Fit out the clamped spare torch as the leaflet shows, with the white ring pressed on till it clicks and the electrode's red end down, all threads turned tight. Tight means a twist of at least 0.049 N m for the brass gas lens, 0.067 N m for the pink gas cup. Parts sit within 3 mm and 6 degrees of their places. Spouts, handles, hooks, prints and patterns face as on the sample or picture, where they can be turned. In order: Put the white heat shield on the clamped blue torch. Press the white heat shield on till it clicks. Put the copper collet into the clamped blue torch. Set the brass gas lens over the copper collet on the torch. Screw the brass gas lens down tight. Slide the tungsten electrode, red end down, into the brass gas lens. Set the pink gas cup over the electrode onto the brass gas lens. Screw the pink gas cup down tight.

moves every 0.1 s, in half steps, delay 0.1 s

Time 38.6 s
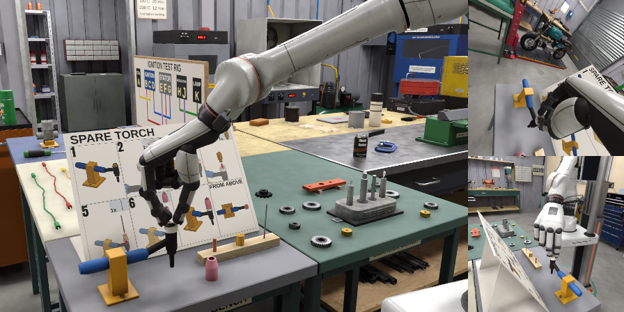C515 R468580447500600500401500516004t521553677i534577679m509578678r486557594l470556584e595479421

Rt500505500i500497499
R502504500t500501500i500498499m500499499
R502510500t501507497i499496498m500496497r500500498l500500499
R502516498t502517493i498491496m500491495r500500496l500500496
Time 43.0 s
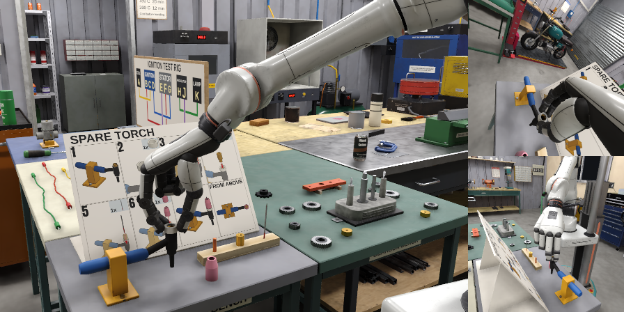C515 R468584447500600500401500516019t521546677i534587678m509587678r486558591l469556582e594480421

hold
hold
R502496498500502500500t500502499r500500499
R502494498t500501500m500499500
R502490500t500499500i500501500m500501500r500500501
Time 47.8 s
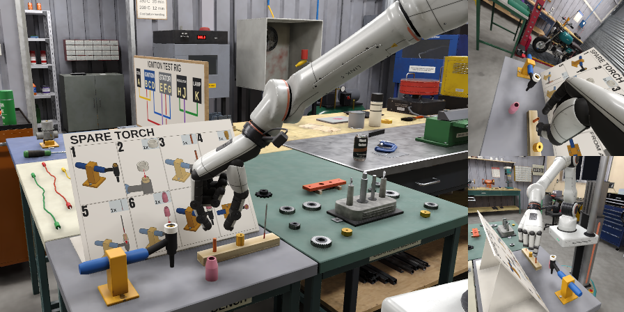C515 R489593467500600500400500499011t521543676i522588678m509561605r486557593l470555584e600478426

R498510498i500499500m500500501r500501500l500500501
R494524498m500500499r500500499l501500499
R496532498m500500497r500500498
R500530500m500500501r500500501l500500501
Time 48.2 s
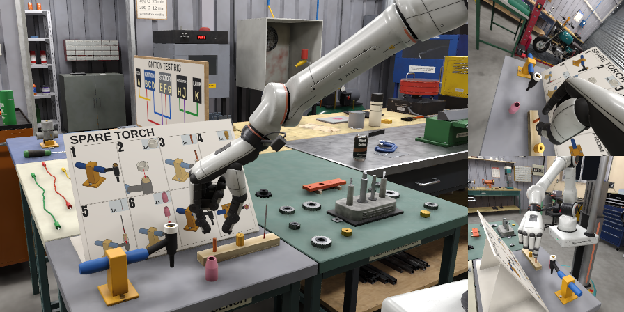C515 R488595467500600500400500499010t521544676i522587678m509562604r486557593l470555584e598479426

R502522498t500501500i500501500
R500512500
hold
hold
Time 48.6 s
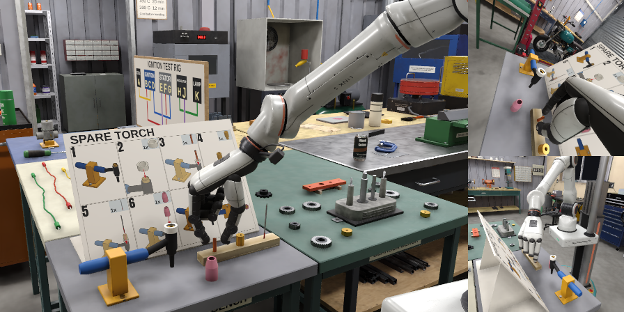C515 R487601467500600500400500499009t522544676i522587678m509562605r486557594l469555585e595480428

hold
Rt500504500i500496500
hold
Ri500496500
Rt500503500i501496500
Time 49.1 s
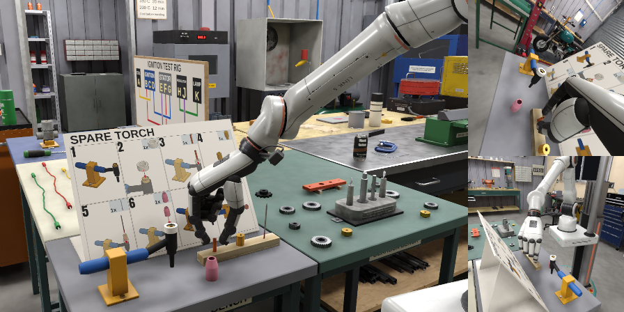C515 R487601467500600500400500499005t522547676i522585678m509562605r486557594l469555585e595480428

Rt500503500i501496500
Rt499503500i500496500
Rt499503500i500496500
Rt499503500i500496500
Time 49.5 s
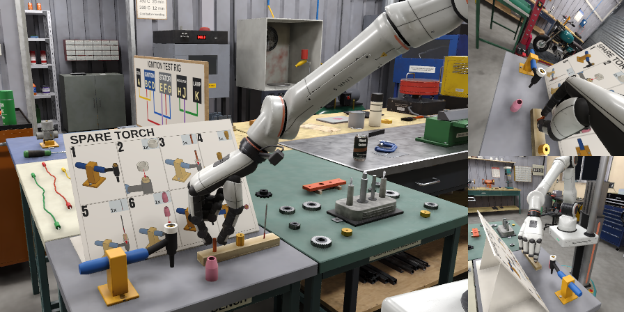C515 R487601467500600500400500499000t522551676i523580678m509562605r486557594l469555585e595480428

Rt500504500i501495500
Rt501502499i501497499l501500499
Rt501505498i501494497m500500497r500500497l501500497
Rt501509497i501491496m500499495r500500496l501501496
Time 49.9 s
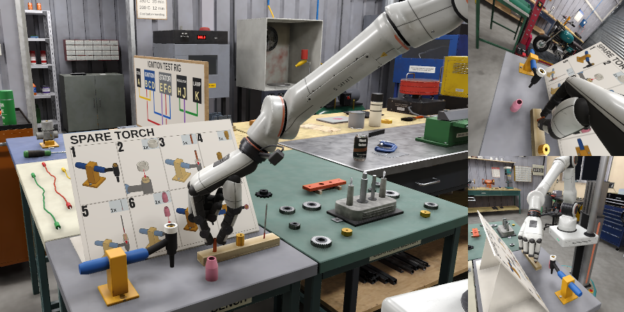C515 R487601467500600500400500499000t521552677i523578679m509562605r486557594l469555585e595480428

R502496498r500500496l501501496
R502488498m500500495r500500496l501501496
R502470498m500500495r500500496l501501497
R502446498500500502500r500501496l500501497
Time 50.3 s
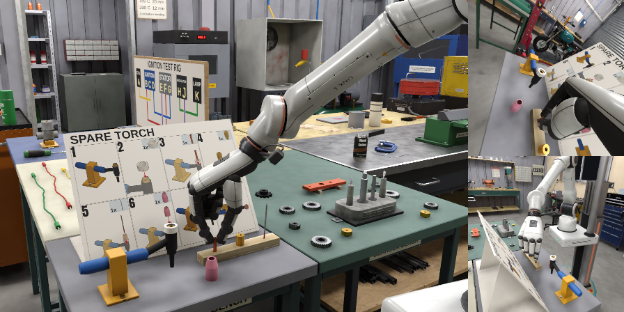C515 R487600467500600500400500499000t521553676i523577678m509561600r486557589l470557580e596480428

R493424491m500500496r500501496l500501497
R480406478500500502500m500500496r500501496l500501497
R463408459500500504500
R448422444500500504500m500501496r499501497l500501497
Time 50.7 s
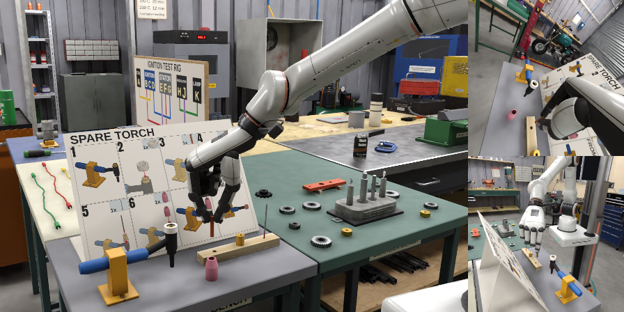C515 R485585465499600500400499499000t521553676i523577678m509562594r486558584l470558576e601478424

R443440439500500504500
R444450441m500501497r500502498l500501498
R456460452498498504500
R470474468m500501499r500502499
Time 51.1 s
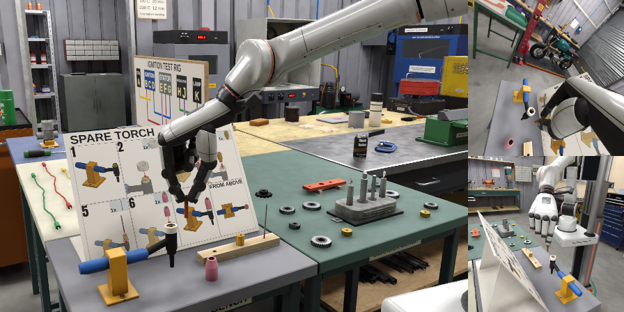C515 R473571452496600501400496499000t521553676i523577678m509563590r486559581l469559573e601478421

R485486481
R495492492
hold
R502498500500500502500
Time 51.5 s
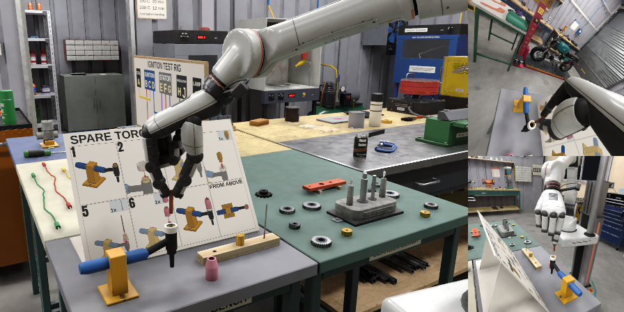C515 R468567447495600500400495498000t521553676i523577678m510564589r486561580l469560572e599478421

hold
R504498500
R502504502500500498500
R500516502498500496500
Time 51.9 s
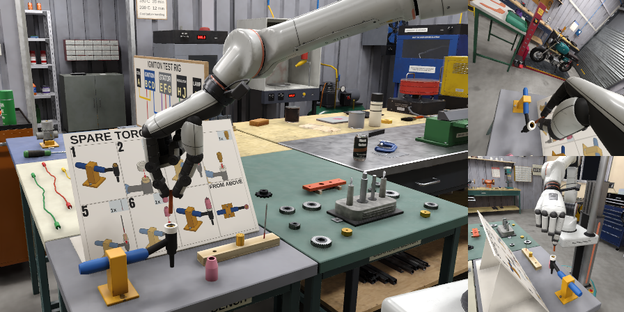C515 R468567447495600500400495498000t521553676i523577678m510564589r486561580l469560572e599478421

R498526500498500494500
R500528500
R502526500
R502524500500500500500
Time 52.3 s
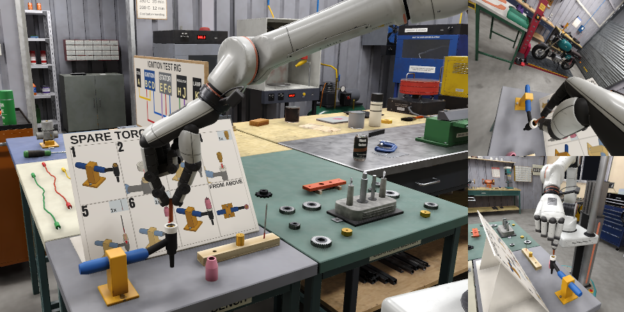C515 R467572447498600499400498499000t521553676i523577678m510564589r486561580l469560572e596479422

R502524500
R502524500
R502520500
R502516500
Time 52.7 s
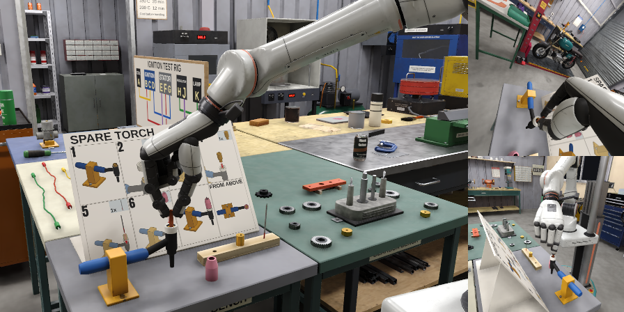C515 R467578447499600499400499498000t521553676i523577678m510564589r486561580l469560572e594480422

R504510500
hold
R502498500
hold
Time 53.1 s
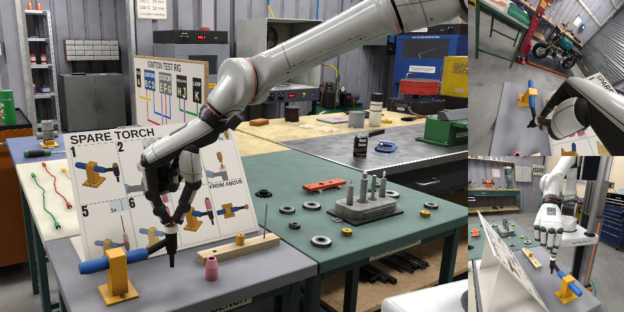C515 R467581448499600499400499498000t521553676i523577678m510564589r486561580l469560572e593480423

hold
R502498498500502500500t501505499i501496499
R502498498500506500500t500499500i500499500
R502498500500506500500i500501500
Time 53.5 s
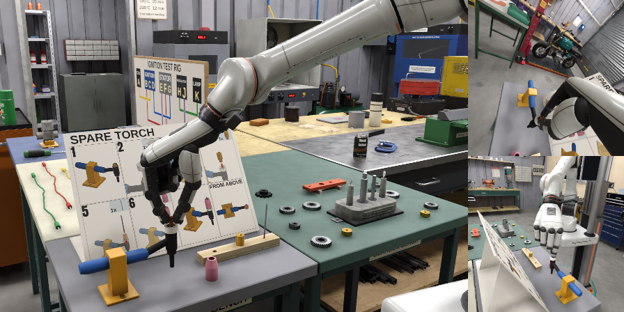C515 R467581447499600499400499499000t521553676i523577678m510564589r486561580l469560572e593480422

R502496500500504500500t500498500i500501500
R502490500500500500500t500498500i500502500
R502484498500494500500t500497500i499503500
R502476500500490500500t500494500i499508500m500498504r500499502l501497503
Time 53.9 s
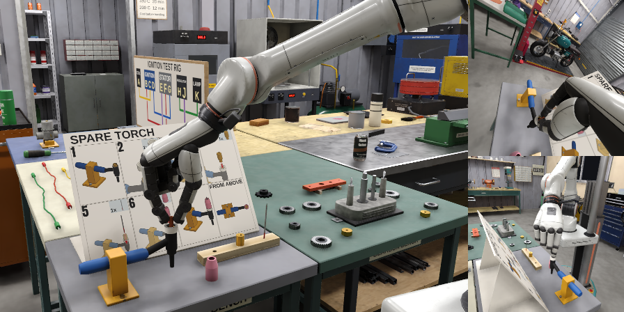C515 R467580447499600499400499502000t521550676i523579678m510564589r486561580l469560572e594480422

R502470500500486500500t500496500i499508500m500497506r500497509l501496505
R504472500500482500500t500497500m499499511r500499507l501497508
R504478500500480500500i499503500m499500508r500499504l501499506
R502488502500486500500m499500506r500500503l501499504
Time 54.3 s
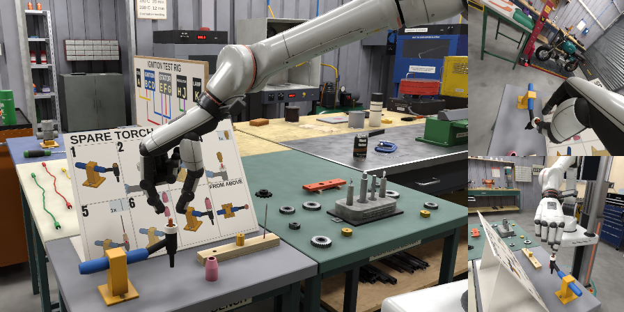C515 R467575447499600499400499491007t521545676i522587678m509561596r486558587l470556578e594479423

Rm500500503l500500503
R502500498m500500503r500500503
Rm500501503r500500503l500500502
Rl501500502
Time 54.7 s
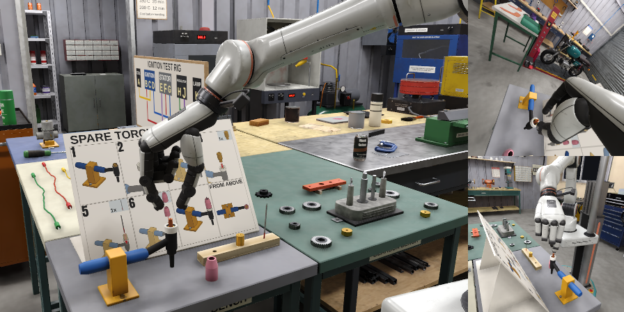C515 R467573447499600499401499485008t521545676i522588678m509561603r486558590l469555583e594480423

Ri501500500m499500502r499499502
Rm499500501r499499502
hold
Rt500499501i500502501r500500501
Rt500487503i500516504m499502509
Rt500467504i500535504m498513542
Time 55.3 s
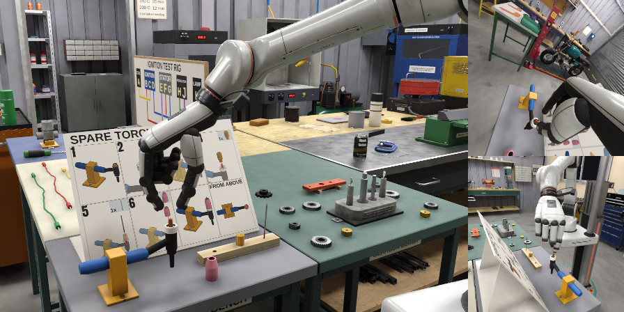C515 R467573447499600499401499485009t521545677i523589678m508562606r485557594l470555585e594480423

Rt501455501i509541501m498550566
Rt501455496i508537496m498580556
Rt500471494i509526494m502570526
Rm504534503
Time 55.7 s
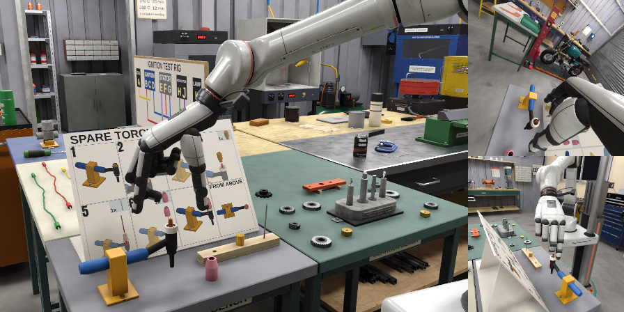C515 R467573447499600499401499485103t522498679i530634681m505610674r486557594l470555585e594480423

Ri502506498m503512499
Rm501505500
hold
hold
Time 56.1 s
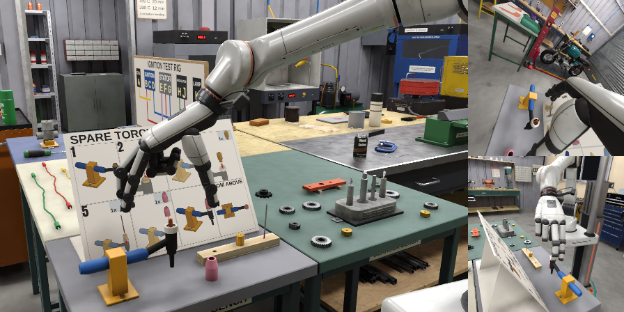C515 R467573447499600499401499485136t521484675i534649677m509648678r486557594l470555585e594480423

hold
R508488505t500508502i500495501m500498500
R515480511t500514502i500489501m500493500
R532490525t500517501i500486501m500488500
R551512538t500512500i500488500m500488500
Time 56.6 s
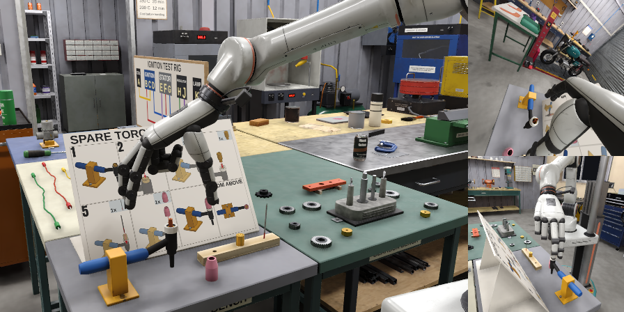C515 R469571449499600499401499485131t521492677i533642678m509646678r486557594l470555585e595479423

R561532547500498500500t500510500i500489500m500488500
R562542551500498498500t500512500i500489500m500488500
R564546551500498498500t500514500i500488500m500488500
R564546551500498498500t500511500i500489500m500488500
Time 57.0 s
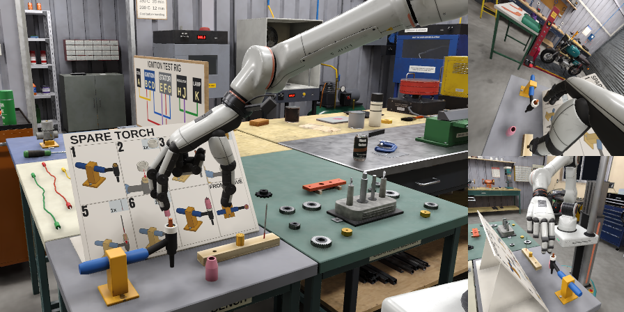C515 R480577458498600499401498484098t521508677i533626678m509630678r486557594l470555585e600478424

R564546549502498498500t500510500i500488500m500488500
R563546547502498498500t500509500i500488500m500488500
R557540543500498498500t500508500i500488500m500488500
R549536538500498496500t500509500i500488500m500488500
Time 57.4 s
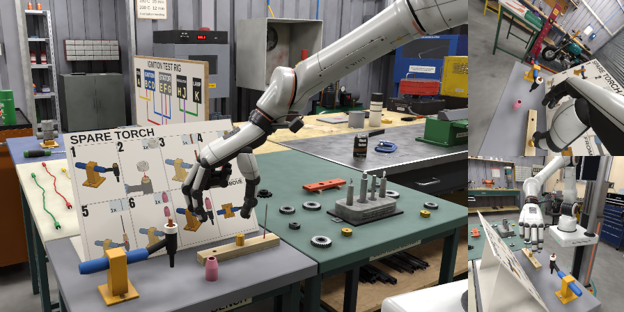C515 R494587469498600500402498483069t521522677i533610678m509614678r486557594l470555585e602478426

R536526529t500509500i500488500m500488500
R525516518t500509500i500488500m500488500
R513506507t500510500i500494500m500489500
Rt500509500i500496500m500495500
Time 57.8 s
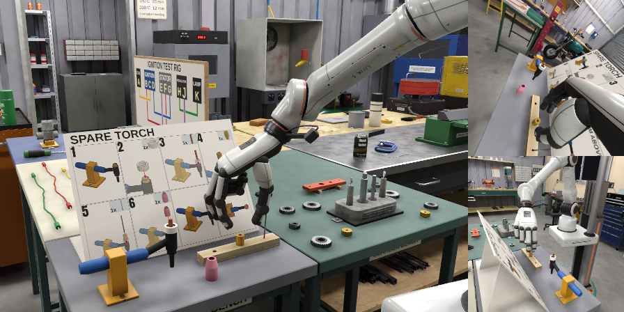C515 R502594476499600499402499482042t521533677i533595678m509598678r486557594l470555585e602478428

Rt500504500m500497500
hold
R502500500t500501500
R498514498m500499500
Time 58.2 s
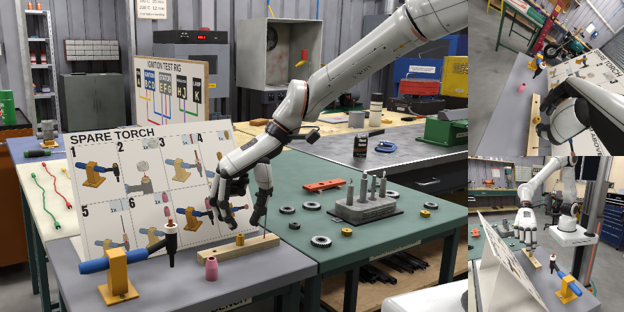C515 R503594476500600500402500482030t521540677i533591678m509592678r486557594l470555585e602478428

R496528496
R498536496
R500534498
R502526500
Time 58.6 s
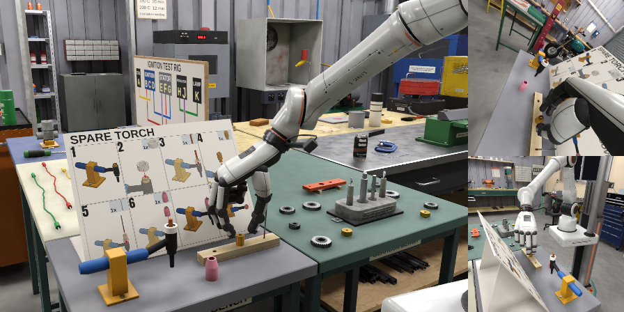C515 R502600475500600500402500482028t521541677i533591678m509591678r486557594l470555585e600479430

R502514500
hold
R502500498
hold
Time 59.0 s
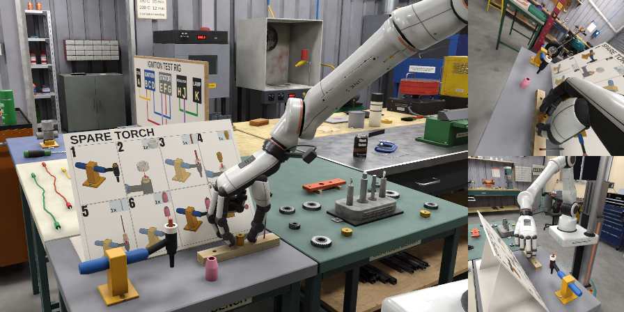C515 R502604475500600500402500482028t521541677i533591678m509591678r486557594l470555585e598480432

hold
Rt500504500i500496500m500497500
Rt500506500i500494500m500495500
Rt500506500i500494500m500495500
Rt500505500i500494500m500495500
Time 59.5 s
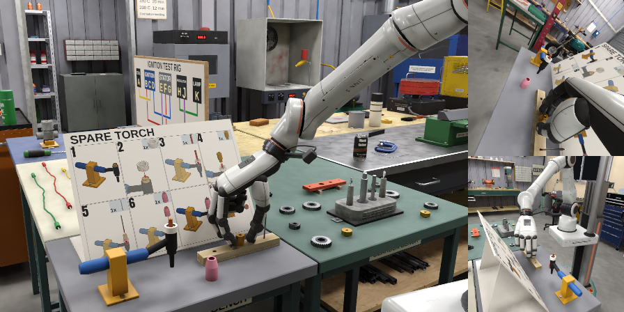C515 R502604475500600500402500482022t521545677i533587678m509588678r486557594l470555585e598480432

Rt500505500i500494500m500495500
Rt500505500i500494500m500495500
Rt500500499i500498500m500495500
Rt500503499i500497499m500499499
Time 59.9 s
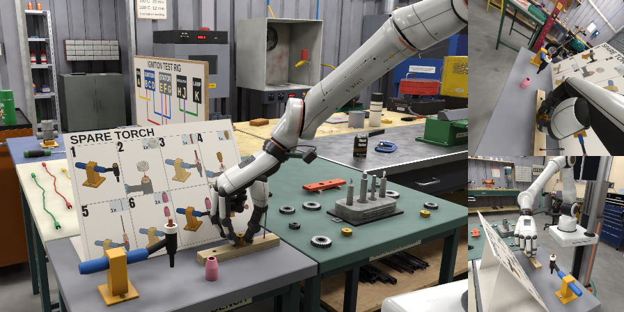C515 R502604475500600500402500482011t521549677i534581679m509582678r486557594l470555585e598480432

Rt500508497i499495498m500498498r500500498l500500499
Rt501514497i499494498m500497498r500500496l501500496
Rt502516496i499493498m500495498r500500496
R502490500t502514496m500494498r500500496l501501496
